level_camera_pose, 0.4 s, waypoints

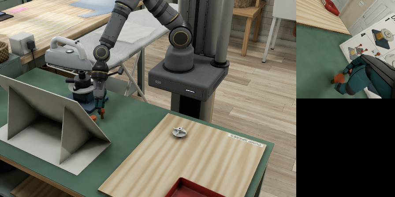R -179 762 1128, 0 100 0, -13 0 -99, 20, tips 13 17 104, 12 62 105, 5 37 61. Base. Camera 811, 0 53 85, 100 -1 0
R455691532500600500487500401020t500500500i500500500m500500500 B500500500

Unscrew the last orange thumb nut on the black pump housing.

R455671533500600500443500418020t500499500i500501500m500500501
